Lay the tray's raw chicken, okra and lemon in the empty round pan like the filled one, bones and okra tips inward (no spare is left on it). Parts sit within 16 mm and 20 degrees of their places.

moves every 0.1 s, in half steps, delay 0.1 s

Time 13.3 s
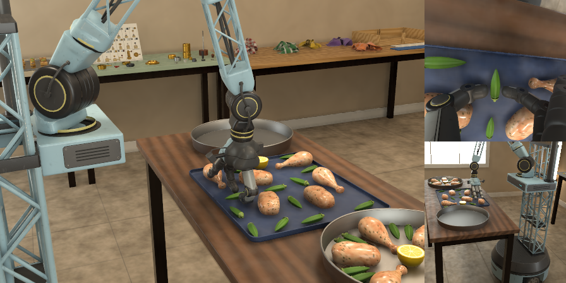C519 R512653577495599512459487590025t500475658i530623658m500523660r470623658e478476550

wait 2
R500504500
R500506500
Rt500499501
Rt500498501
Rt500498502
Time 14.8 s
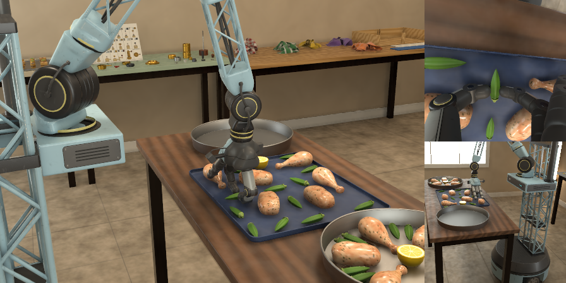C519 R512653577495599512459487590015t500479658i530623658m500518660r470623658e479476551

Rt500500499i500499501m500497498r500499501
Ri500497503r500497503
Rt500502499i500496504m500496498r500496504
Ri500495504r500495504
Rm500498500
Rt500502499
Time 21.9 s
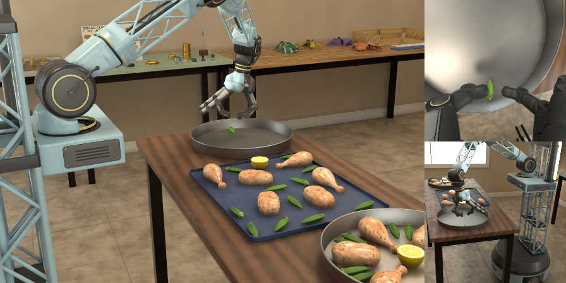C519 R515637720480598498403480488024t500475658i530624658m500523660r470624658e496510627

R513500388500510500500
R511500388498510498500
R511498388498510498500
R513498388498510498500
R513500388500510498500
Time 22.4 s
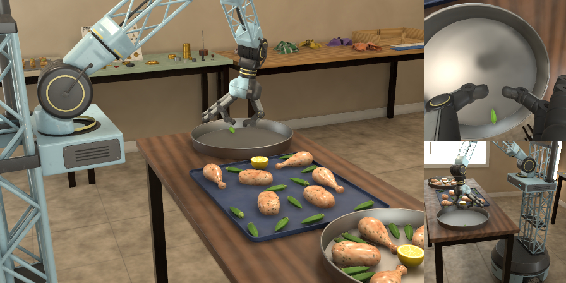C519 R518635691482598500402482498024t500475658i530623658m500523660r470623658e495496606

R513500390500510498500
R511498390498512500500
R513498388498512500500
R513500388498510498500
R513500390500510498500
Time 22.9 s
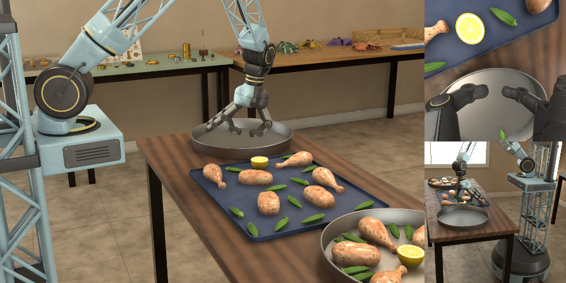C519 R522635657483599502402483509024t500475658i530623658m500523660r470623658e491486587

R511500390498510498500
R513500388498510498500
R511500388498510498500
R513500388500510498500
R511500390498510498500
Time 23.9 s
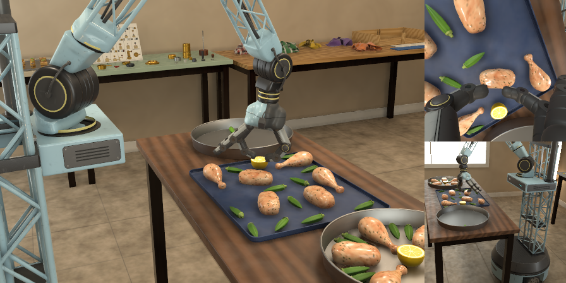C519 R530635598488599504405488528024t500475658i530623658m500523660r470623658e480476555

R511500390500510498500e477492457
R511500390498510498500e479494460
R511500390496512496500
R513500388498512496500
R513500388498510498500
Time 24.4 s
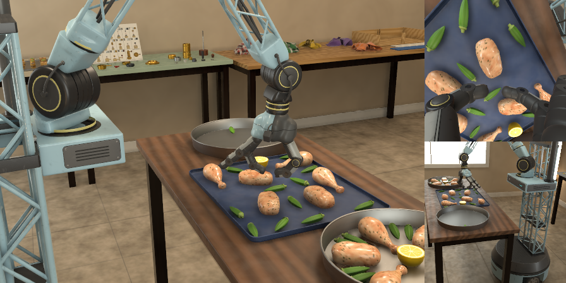C519 R533635571491599504407490536024t500475658i530623658m500523660r470623658e474474541

R513504390498510498500
R512510396498510498500
R510514402498510498500
R508520424498512498500
R505522450498510496500
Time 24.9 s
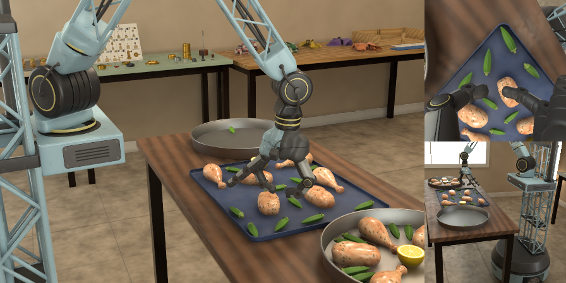C519 R537638540493600504412492546024t500475658i530623658m500523660r470623658e470477528

R503516476498506498500
hold
hold
hold
hold
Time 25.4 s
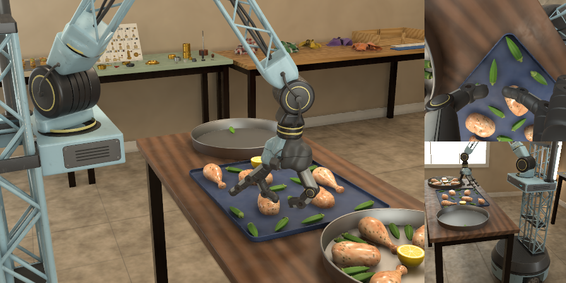C519 R537640535494600504413493549024t500475658i530623658m500523660r470623658e471479525

hold
R500520502
R500542502500498500500
R502552500
R502546500
R500534500
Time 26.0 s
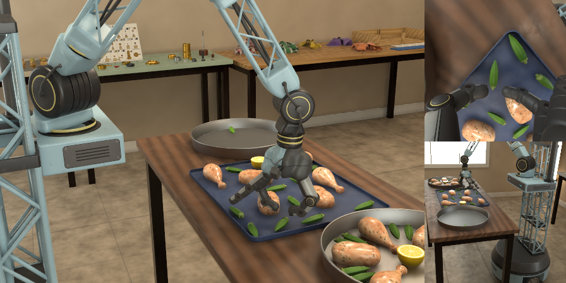C519 R538647535494600504413493548024t500475658i530623658m500523660r470623658e476483524

R500522502
R498510500
hold
hold
Rt500502500m500499500
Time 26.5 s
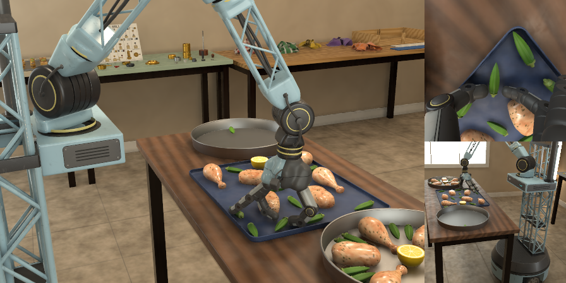C519 R537653536494600504413493549024t500475658i530623658m500523660r470623658e479486524

Rt500506500m500495500
hold
hold
Rt500503500m500495500
Rt500503500
Rt500503500m500495500
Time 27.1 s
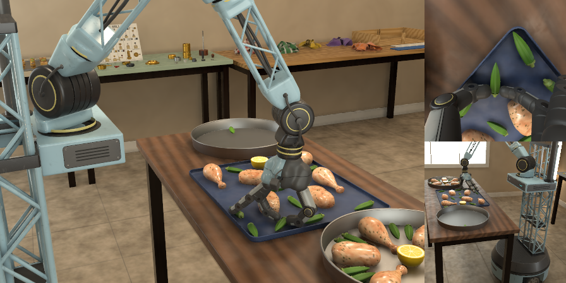C519 R537653536494600504413493549014t500481658i530623658m500518660r470623658e479486524

Rt500499500m500499500
Rt500500498i500499501m500497498r500499501
Ri500497503r500497503
Rt500502499i500495504m500497499r500495504
Ri500495504r500495504
hold
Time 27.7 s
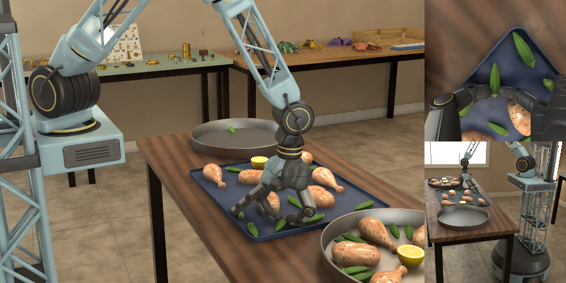C519 R537653536494600504413493549011t500481657i530619662m500515660r470619662e479486524

Ri500496503r500495503
Ri500495503r500495503
Rr500495503
Ri500496503r500496503
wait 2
R500498500
R500492500
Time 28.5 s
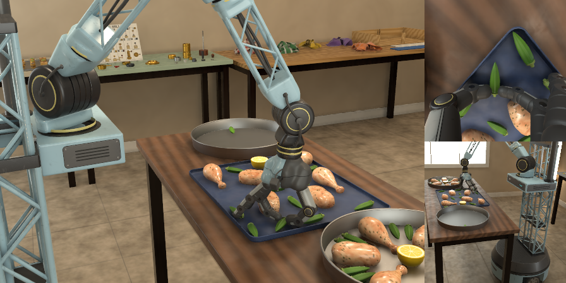C519 R537653536494600504413493549011t500481658i530612667m500515660r470611668e479486524

R500482500
R500470502
R500452510500508500500
R501438522500518500500
R501440542502528502500
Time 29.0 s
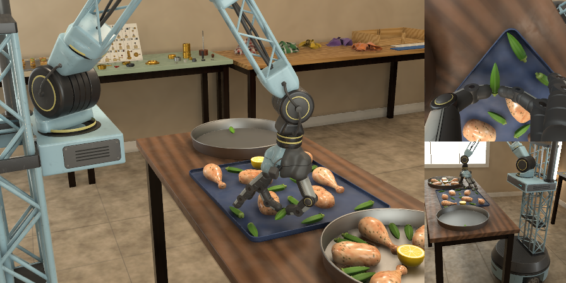C519 R537644537494600504415493552010t500481658i530611668m500515660r470610668e475482525

R499452562502534504500
R502472576502538504500
R500486584502538502500
R500496586502538502500
R502498586504538502500
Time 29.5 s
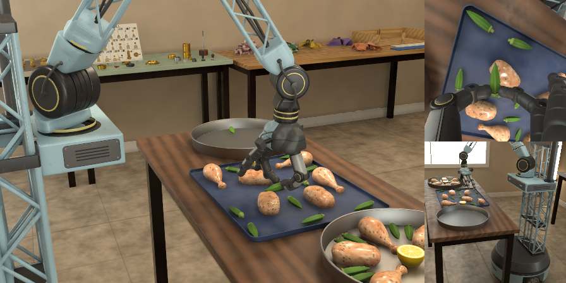C519 R537635555494600507437491577010t500481658i530611668m500515660r470610668e472475537

R502498586504538502500
R500500586504536502500m500497498
R500500586504536500500
R500500586502538500500
R500500586502538502500
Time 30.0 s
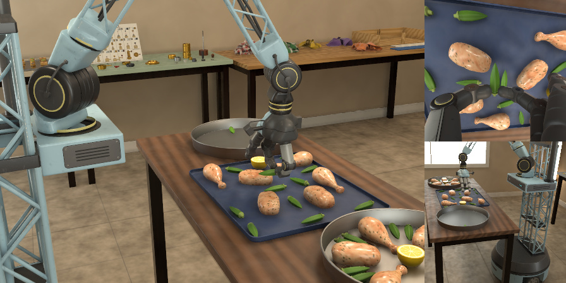C519 R538635576496599511464488593010t500481658i530611668m500515660r470610668e474473550

R500500586504538500500
R500500586504538500500
R500498586504536500500
R500500586504536500500
R500500586504538500500
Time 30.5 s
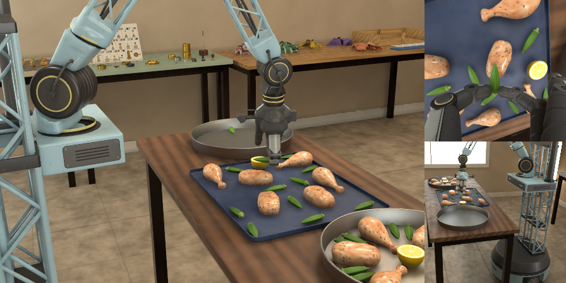C519 R538635602500599514502486599010t500481658i530611668m500515660r470610668e476472565

R498500586504538500500
R500498588504536498500
R500500586502536498500
R500500586502538498500
R500500588504538498500e486502580
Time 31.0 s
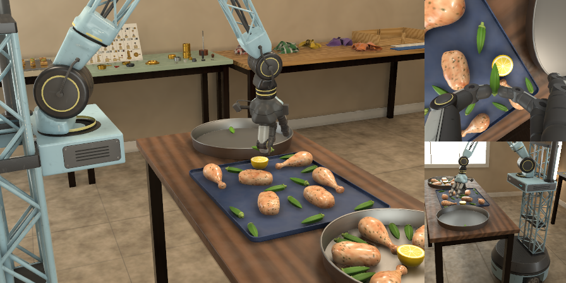C519 R537635625506599516536483592010t500481658i530611668m500515660r470610668e475471582

R500498586504538498500e482502580
R500500586502538498500e484506572
R500502586502538498500e488508564
R500506586502536498500e490512564
R500508586502536496500e488514568
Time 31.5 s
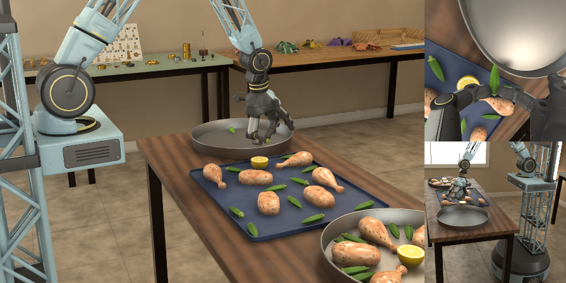C519 R538636648513598514566480572010t500481658i530611668m500515660r470610668e471473602

R498514578502538496500
R500518568502538498500
R499522548502538498500
R499522530502536496500
R498514514502522496500
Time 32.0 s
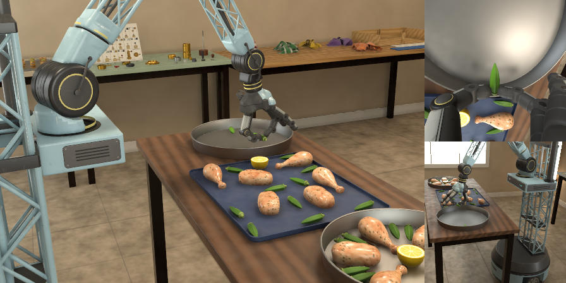C519 R537641666519598510587478545010t500481658i530611668m500515660r470610668e467478622

hold
R502500498
hold
R498502500
R500518500
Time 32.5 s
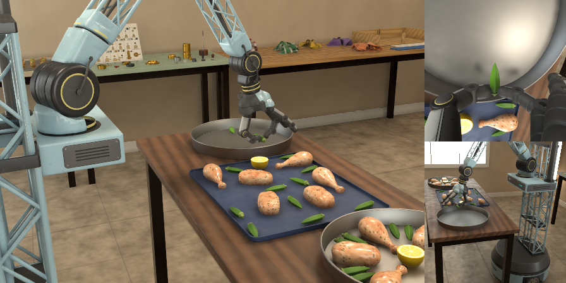C519 R537642667521597509589477539010t500481658i530611668m500515660r470610668e465479627

R500536500500502500500
R500544500
R500540500m500498499
R500528500t500501500m500499500
R500518500t500499500m500501500
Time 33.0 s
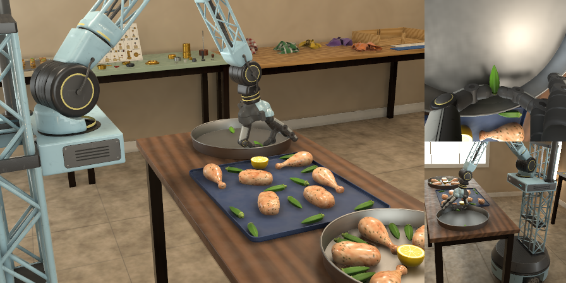C519 R537651667521597509589477539010t500481658i530611668m500515659r470610668e469484630

hold
Rt500498500m500501500
R500500500t500498500i500501499m500502500r500501499
Rt500496500i500506495m500505500r500507495
Ri500510493m500505500r500510492
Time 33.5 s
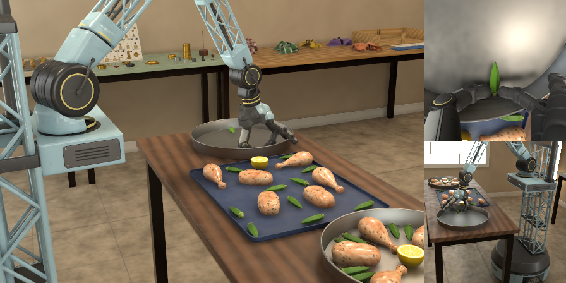C519 R537652667521597509589477539013t500480658i530612667m500516660r470611668e470486631

Ri500510492r500511492
Ri500508494r500508494
Rr500505496
Ri500503498r500502498
Ri500501499
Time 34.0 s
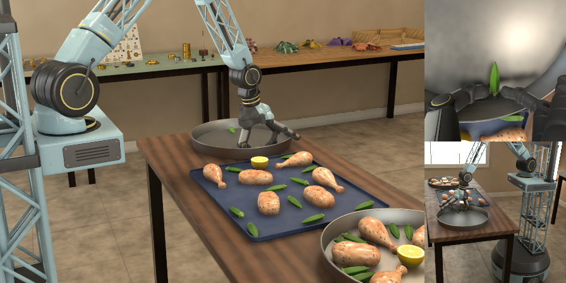C519 R537652667521597509589477539021t500477658i530624658m500521660r470623658e470486631

R500496500r500503497
R500484498
R500466496500502500500t500498500i500502498m500502500
R506444488500510500500
R513430474500518502500i500503497
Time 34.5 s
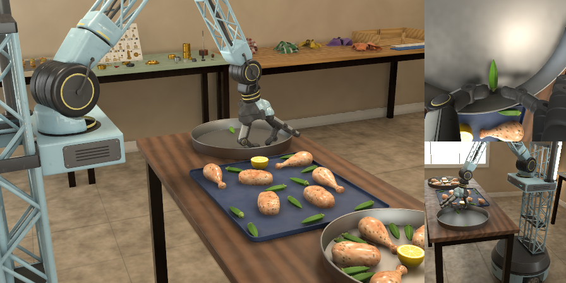C519 R537647666522597509590477537022t500476658i530622659m500521660r470622660e468483630

R527438445500524502500r500504496
R540456417498530502500
R548478405498532502500
R550492405500532500500
R550500399500532500500
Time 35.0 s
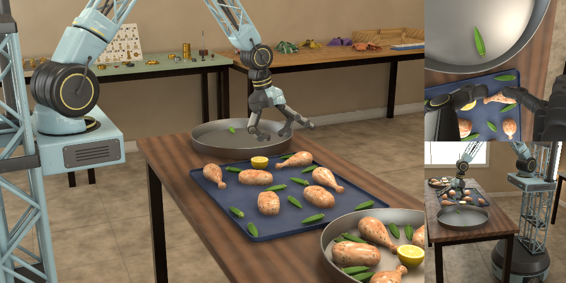C519 R546635651522597504596478516024t500475658i530622659m500523660r470622660e464476623

R550500399500534502500r500505496
R552500401500534502500
R552500401498532500500r500503497
R552500401498532500500
R548500403500532500500
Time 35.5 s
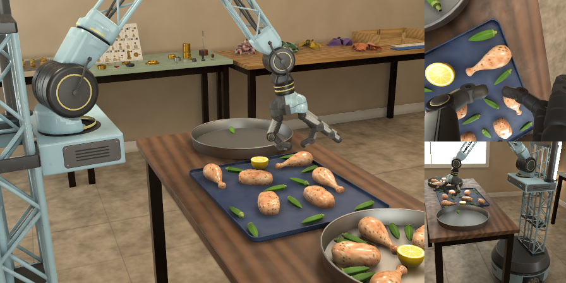C519 R561635621521598497596479484025t500475658i530622659m500523660r470625656e472478616

R550500401500532500500
R550498399500532500500
R550498401500532500500
R550500401500532500500
R552500401500534500500
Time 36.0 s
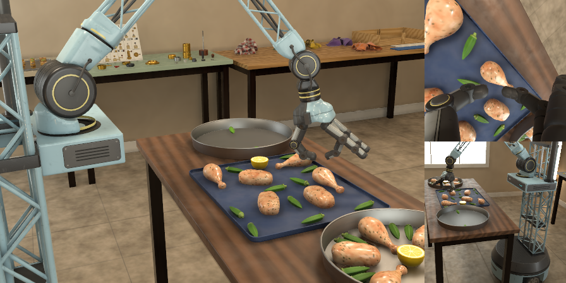C519 R574635594518598491587480455025t500475658i530622659m500523660r470625656e481483609

R552500401500532500500
R552502401500532500500
R550504401500532500500
R548508405500532500500e546544483
R544514413500532500500e544548485
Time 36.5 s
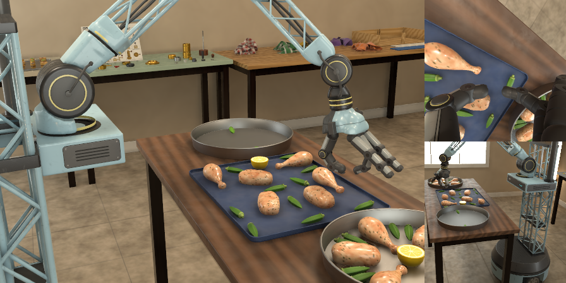C519 R588636568514598487570481431025t500475658i530622659m500523660r470625656e493492602

R534520433500532500500
R523522451500530500500
R511514478498518498500
R504506494498506498500
hold
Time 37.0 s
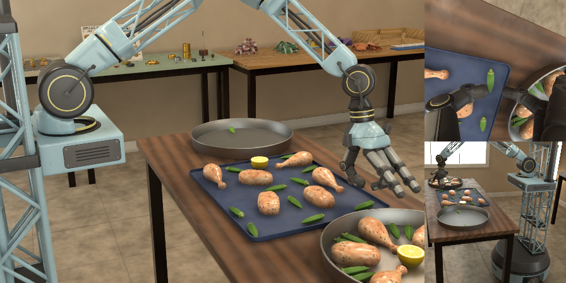C519 R595640554510598484552481417025t500475658i530622659m500523660r470625656e502502599

R498498500500500500500
hold
R500502502
R500522502
R498542502500498500500
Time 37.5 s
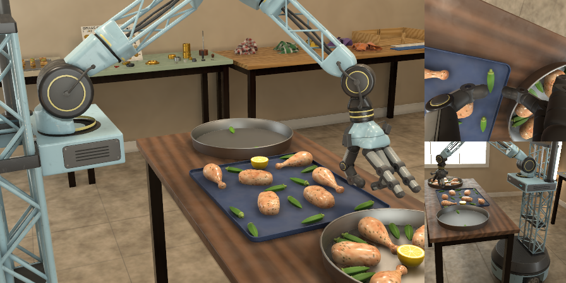C519 R595641555510598484552481417025t500475658i530622659m500523660r470625656e502503600

R496550500
R498546498
R498534500
R500522500t500502500i500502498m500499500
R500512500t500505500m500495500
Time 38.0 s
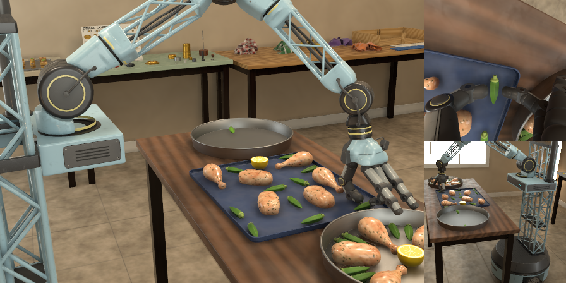C519 R594651555510598484552481417025t500475658i530622659m500523660r470625656e506508599

hold
Rt500504500i500503497
Rt500503500m500495500
Rt500503500
Rt500503500m500495500
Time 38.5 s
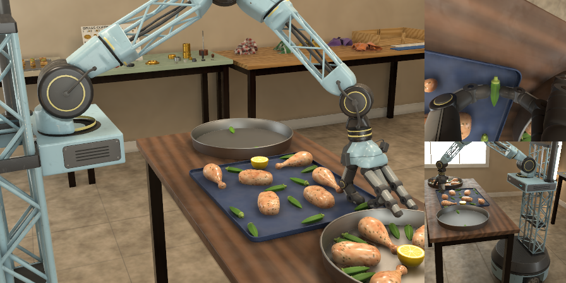C519 R594653555510598484552481417014t500480658i530621660m500517660r470625656e506509599

Rt500499500m500499500
Rt500500499i500502498m500498499r500496504
Ri500499500m500498498r500493506
Rt500502499i500498501m500497499r500493506
Ri500499501r500495504
Ri500501499r500494504
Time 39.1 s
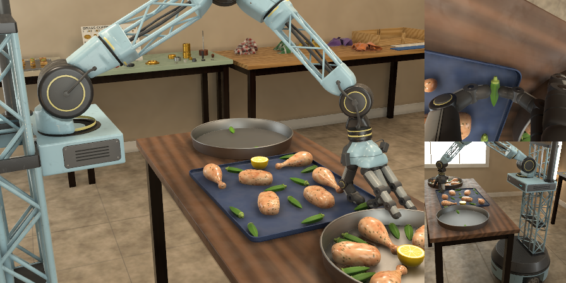C519 R594653555510598484552481417012t500480658i530615665m500515660r470619662e506509599

Rm500497499r500494504
R500498500i500501499r500494504
R500492500i500498501r500496503
R498482500i500496503
R498470502
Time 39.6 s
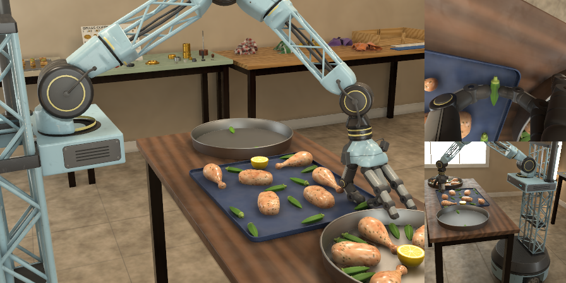C519 R594652555510598484552481417012t500480658i530615665m500515660r470612667e506509599

R496450510500498500500i500496503
R493432524500496500500
R483434554500494500500i500499500
R476450583498494500500
R472474599498494500500i500499500
